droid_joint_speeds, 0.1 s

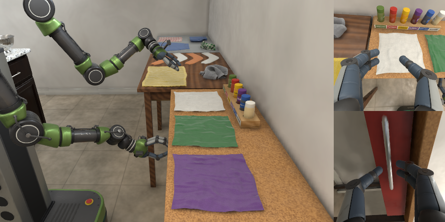R joints -36 6 65 -48 -38 66, 625 9 731, 100 0 1, -1 1 100, 30, tips 0 -24 146, 12 23 147, -12 23 147. L joints 31 23 100 61 -99 61, 669 391 991, 77 -5 -64, -6 -100 0, 44, tips 0 31 146, 12 -30 147, -12 -30 147. Torso joints 570. Base. Camera 678 -885 1369, -5 89 -45, 100 4 -2

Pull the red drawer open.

[0.04, 0.07, -0.08, 0.01, 0.03, -0.02, 0.76, 0.000, 0.000, 0.000, 0.000, 0.000, 0.000, 0.000, 0.000, 0.000, 0.00, 0.00, 0.00, 0.00, 0.00, 0.00, 0.66, 0.000, 0.000, 0.000, 0.000, 0.000, 0.000, 0.000, 0.000, 0.000, 0.000, 0.000, 0.000, 0.00]
